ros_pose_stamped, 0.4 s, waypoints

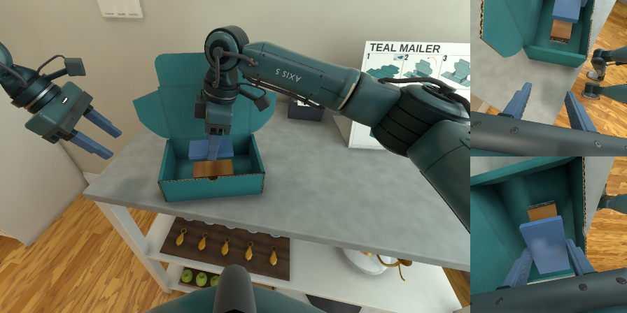R 481 54 110, -1 20 -98, -99 -11 -1, 55. L 461 269 135, 14 -48 -86, -99 -10 -10, 56. Base. Head 0 42. Camera 113 0 407, 74 0 -67, 0 -100 0
right_pose: {position: {x: 0.4807, y: 0.0538, z: 0.1099}, orientation: {x: -0.740, y: 0.664, z: 0.073, w: 0.072}}
right_gripper: {position: 0.0547}
left_pose: {position: {x: 0.4609, y: 0.2687, z: 0.1353}, orientation: {x: 0.708, y: -0.657, z: 0.222, w: 0.135}}
left_gripper: {position: 0.0558}
base: {forward: 0.0000, left: 0.0000, turn_left: 0.000}
head: {pan: -0.002, tilt: 0.733}

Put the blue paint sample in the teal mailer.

right_pose: {position: {x: 0.4817, y: 0.0539, z: 0.0765}, orientation: {x: -0.743, y: 0.661, z: 0.074, w: 0.071}}
right_gripper: {position: 0.0449}
base: {forward: -0.0001, left: 0.0000, turn_left: 0.000}
head: {pan: -0.004, tilt: 0.732}
